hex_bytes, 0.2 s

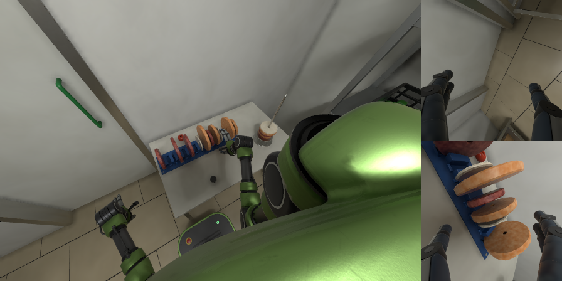R 74 768 516, -42 52 74, -2 -82 57, 126, tips 0 -80 143, 12 78 144, -12 79 144. L -486 879 138, -45 78 44, 54 63 -56, 126, tips 0 75 145, 12 -74 147, -12 -74 147. Base. Head -29 56. Camera 922, 0 83 56, 100 0 0

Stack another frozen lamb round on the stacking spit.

8D87FE9548DF7C167F000800800800800800800800800800800800800800800800000800800800800800800800800800800800800800800
